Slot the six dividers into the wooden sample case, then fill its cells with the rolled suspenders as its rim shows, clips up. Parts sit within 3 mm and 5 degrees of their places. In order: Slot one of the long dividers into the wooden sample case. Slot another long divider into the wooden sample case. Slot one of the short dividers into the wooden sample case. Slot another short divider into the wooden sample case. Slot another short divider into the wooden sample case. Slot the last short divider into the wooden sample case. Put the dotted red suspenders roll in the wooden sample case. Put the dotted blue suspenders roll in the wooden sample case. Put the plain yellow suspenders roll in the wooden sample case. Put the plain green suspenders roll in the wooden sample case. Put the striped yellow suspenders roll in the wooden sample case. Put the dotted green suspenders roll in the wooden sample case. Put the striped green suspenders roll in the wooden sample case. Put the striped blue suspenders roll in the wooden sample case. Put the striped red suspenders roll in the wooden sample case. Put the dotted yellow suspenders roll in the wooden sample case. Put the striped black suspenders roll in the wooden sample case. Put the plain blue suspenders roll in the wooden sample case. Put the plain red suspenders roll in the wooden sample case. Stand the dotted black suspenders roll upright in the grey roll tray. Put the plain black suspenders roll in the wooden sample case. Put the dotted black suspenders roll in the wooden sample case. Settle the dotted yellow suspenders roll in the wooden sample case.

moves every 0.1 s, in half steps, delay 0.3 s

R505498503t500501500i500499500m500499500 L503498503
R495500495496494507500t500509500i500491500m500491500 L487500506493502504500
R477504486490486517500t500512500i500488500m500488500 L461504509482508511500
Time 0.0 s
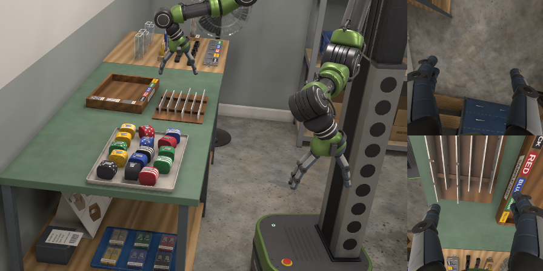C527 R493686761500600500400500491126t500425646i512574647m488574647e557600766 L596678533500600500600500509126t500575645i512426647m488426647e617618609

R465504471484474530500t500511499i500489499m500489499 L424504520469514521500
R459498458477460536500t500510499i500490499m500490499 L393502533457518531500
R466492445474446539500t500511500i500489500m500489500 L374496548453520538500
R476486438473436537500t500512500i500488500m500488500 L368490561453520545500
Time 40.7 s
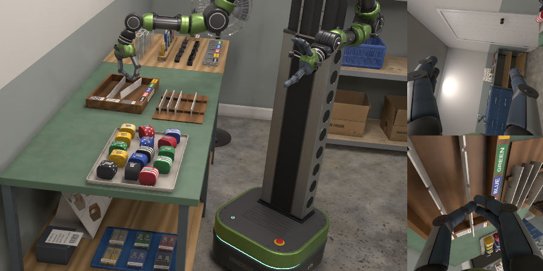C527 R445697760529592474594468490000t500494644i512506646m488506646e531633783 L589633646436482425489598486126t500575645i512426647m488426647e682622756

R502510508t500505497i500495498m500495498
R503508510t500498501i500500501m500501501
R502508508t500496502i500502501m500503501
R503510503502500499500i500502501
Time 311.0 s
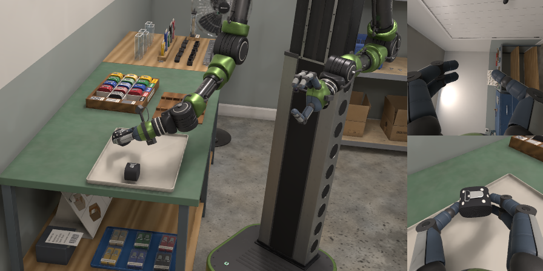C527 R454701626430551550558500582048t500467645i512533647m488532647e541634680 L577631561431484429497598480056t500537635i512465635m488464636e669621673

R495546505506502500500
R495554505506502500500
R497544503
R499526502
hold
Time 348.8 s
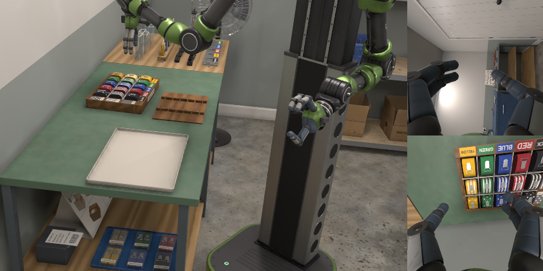C527 R441670785500600500486500401099t500441646i512558646m488557647e510641726 L577648562431484429497598480056t500537635i512465635m488464636e669638673

hold
hold
hold
hold
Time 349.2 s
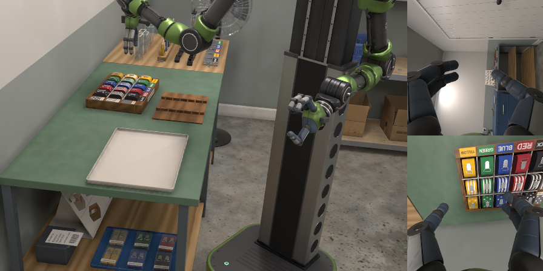C527 R441671785500600500486500401099t500441646i512558646m488557647e510641726 L577648562431484429497598480056t500537635i512465635m488464636e669638673

hold
hold
hold
hold
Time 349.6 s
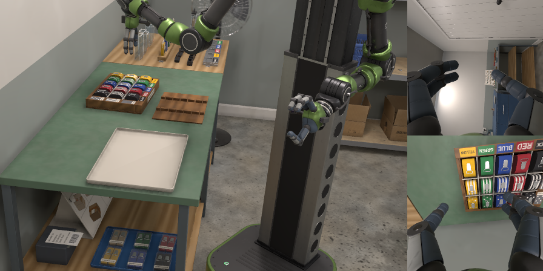C527 R441671785500600500486500401099t500441646i512558646m488557647e510641726 L577648562431484429497598480056t500537635i512465635m488464636e669638673

done
